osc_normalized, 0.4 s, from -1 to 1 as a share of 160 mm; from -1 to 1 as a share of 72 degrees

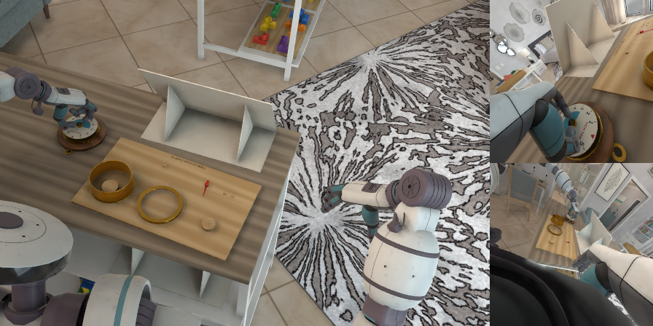R 418 -698 1083, 0 1 -100, 64 77 1, 119, tips 21 -14 152, 30 130 154, 6 130 154. L 860 120 902, 2 -4 -100, -62 78 -4, 10, tips 24 -37 134, 26 -80 135, 9 -54 93. Base. Camera -320 -405 2143, 65 -2 -76, 4 -100 6

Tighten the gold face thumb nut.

[0.000, 0.000, 0.000, 0.000, 0.000, 0.000, -1.00, 0.000, 0.000, 0.000, 0.000, 0.000, 0.000, 0.000, 0.000, 0.000, -0.002, 0.016, -0.002, 0.004, -0.001, 0.276, 0.84, 0.000, 0.000, 0.000, 0.000, 0.000, 0.000, 0.000, 0.000, 0.000, 0.000, 0.000, 0.000]
